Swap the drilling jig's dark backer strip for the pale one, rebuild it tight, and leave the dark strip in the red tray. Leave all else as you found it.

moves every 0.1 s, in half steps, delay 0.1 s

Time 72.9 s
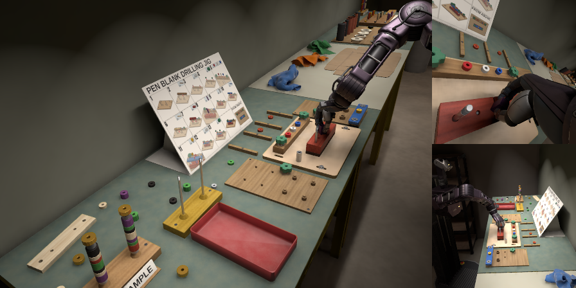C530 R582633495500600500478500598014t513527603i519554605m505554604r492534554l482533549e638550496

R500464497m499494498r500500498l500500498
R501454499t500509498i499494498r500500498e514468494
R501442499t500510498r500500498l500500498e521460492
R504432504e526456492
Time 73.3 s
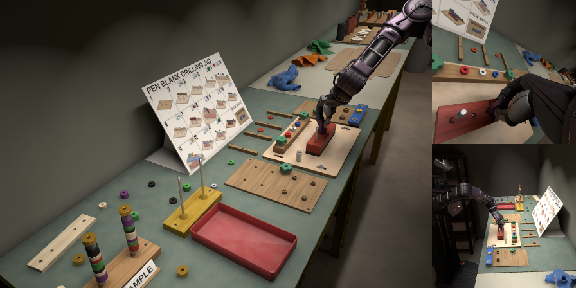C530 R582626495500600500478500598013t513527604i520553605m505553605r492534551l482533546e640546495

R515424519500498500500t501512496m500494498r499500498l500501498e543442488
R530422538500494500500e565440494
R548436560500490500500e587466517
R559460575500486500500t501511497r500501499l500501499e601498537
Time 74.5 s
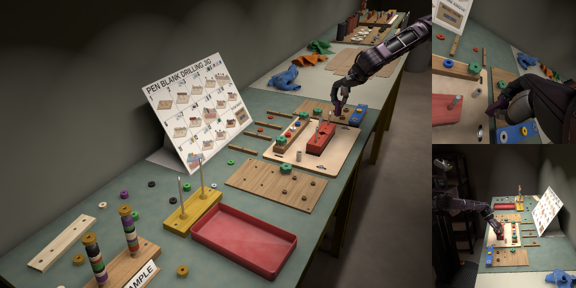C530 R604624524501600500463500593013t512527604i519553605m505553605r492535547l482535543e675555509

R501538499e500538508
R501524499
R500510497
hold
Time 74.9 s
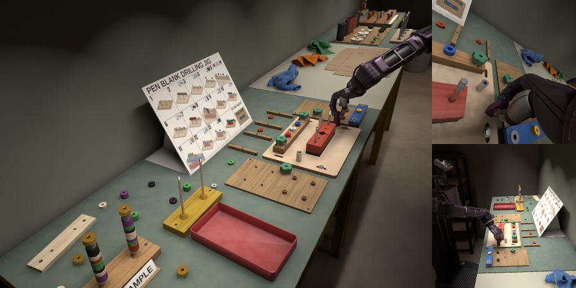C530 R605635525500600500463500593013t512527604i519553605m505553605r492535547l482535543e675563511

hold
Rt500506498i500497499m500497499
R500498497t501500500i500499500m500499500
R498492496t500498500i500502500m500502500
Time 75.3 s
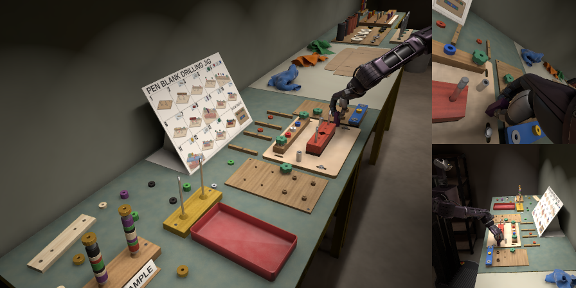C530 R605636525500600501462499593013t512527604i519553605m505553605r492535547l482535543e675563512

R498482496t500496500i500505500m500504500
R497464494500498500500t500489500i500512500m500511500r500500501l500500501
R494452492500494500500t500478500i500521500m500521500r500498503l500500503
R485456481500480500500t500481500i500517500r500499505l500499503
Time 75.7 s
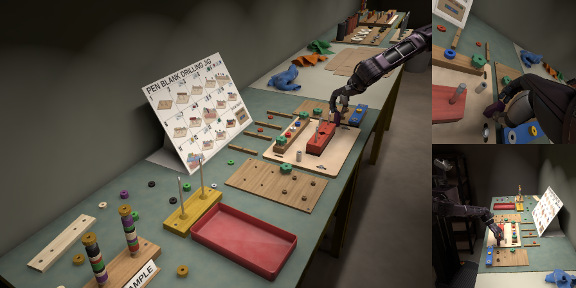C530 R604631524500600500462500592030t512519604i520562605m505560605r492535548l482535544e676561511

R477470469500468500500t500488500i500510500m500511500r500499503l501498505
R471484463500462500500r500500502l501498503
R470496462500460500500r500500502l501499502e494492497
R468504461500460500500l500500502
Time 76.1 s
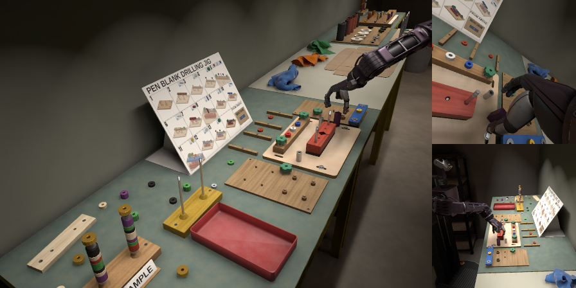C530 R600626519500600500443500582060t512503605i520576605m505575605r492534552l482533548e676558511

R468508461500458500500r500500502
R470516462500458500500r500500502l500500501
R473526465499462501500
R479538473499474501500r500500501
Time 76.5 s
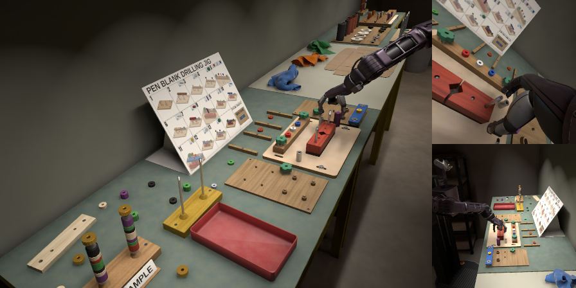C530 R594628512500600500422500562060t512503605i520576605m505575605r492534555l482533550e674558510

R488540484500486500500
R495536493500494500500
R500526497
hold
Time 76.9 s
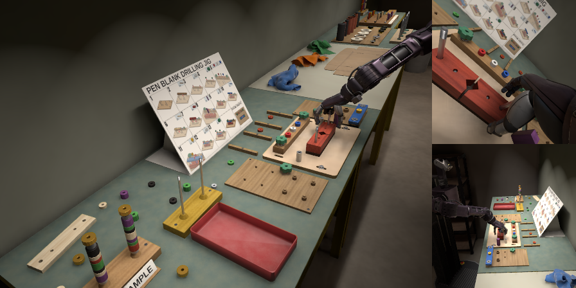C530 R591636509500600500416500554060t512503605i520576605m505575605r492534555l482533550e671563511

R500504497
hold
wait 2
Rt500511500i500487500m500488500
hold
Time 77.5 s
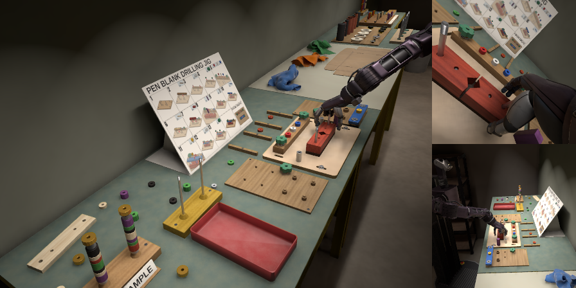C530 R591637509500600500416500554060t512503605i520576605m505575605r492534555l482533550e671565512

Rt500510500m500493500
Rt500498500i500501500m500501500
Rt501508499i500496500m500495499l500500499
Rt502519497i499490499m500490498r500500498l500500498
Rt502527494i499485497m500486496l501500498
Rr500500497l501500498
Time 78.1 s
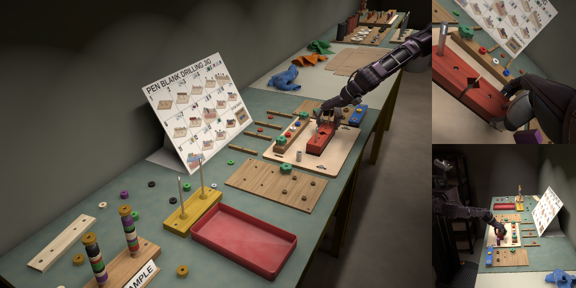C530 R591637509500600500416500554042t513512605i520566606m505566605r492534555l482533549e671565512

R500494497t502527493i499484497m499484496l501500498e499492499
R500486497r500500498e500486497
R500474497r500500498l500500498e506480497
R500462497m500486496r500500498e507474495
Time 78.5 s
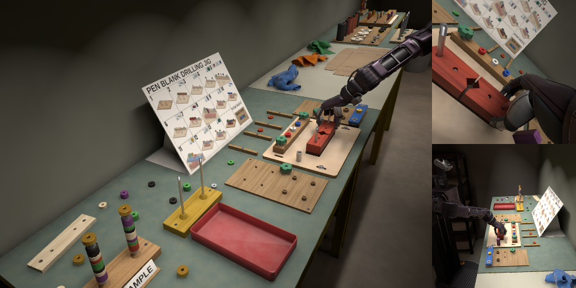C530 R591636509500600500416500554041t513512605i520565605m505565605r492534552l483533547e671563511

R500452497t501525494i499486497r500500498l500500498
R501448496t501523495i499487498m500488497r500500498
R500446497t501521496i499488498m499489497l500501498
R500446497t501519496i499489498r500501498
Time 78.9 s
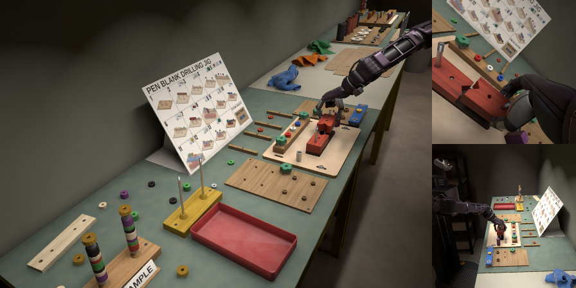C530 R591628509500600500416500554041t512512604i520565605m506565606r492533549l482533545e672558510

R500446497t501518497i499490498m500490497
R501448496l500501499
R504442496t502519497r499501499e514466488
R507434495t502522496i498489498m499489497e516462485
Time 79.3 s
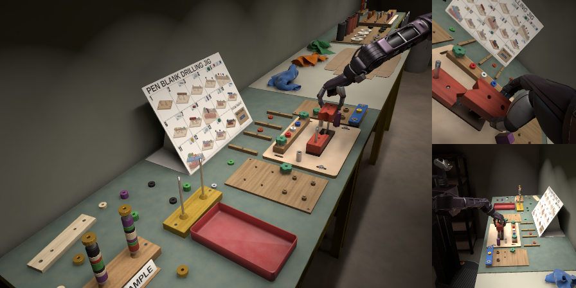C530 R591619509500600500416500554041t512511604i520565605m506565605r492534548l482534543e675553509

R518428489t502525495i498488498m499488497r499501500e529464486
R535428483t502526494i499487498m499487497r500501500e546468485
R548452479t503527494
R555486477
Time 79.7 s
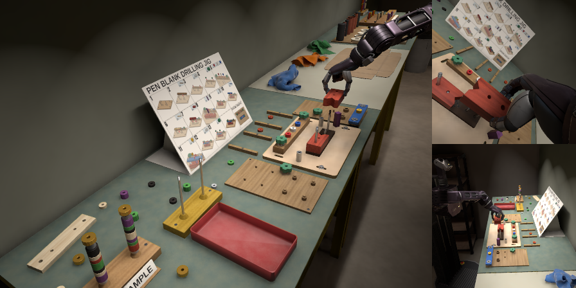C530 R594606508500600500416500554041t512511604i520565605m505565605r491535547l482535543e680545506

R550530480t502526494
R539568484t502524495i498488498m500488497
R528594487t502523495m500489497
R517606491t502522496i499489498e498552520
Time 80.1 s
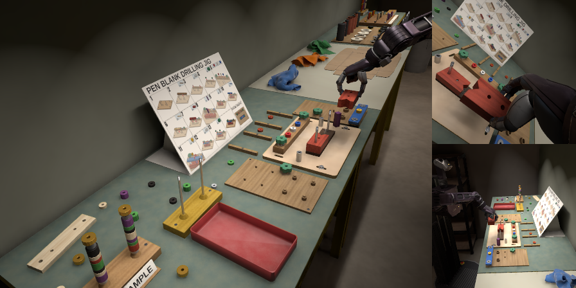C530 R605608504499600500416500554041t513511604i520565605m505565605r492536547l482535543e689548506

R510606492e488554519
R505596494t501521496e488564519
R504582496m499490497e495570517
R503564497
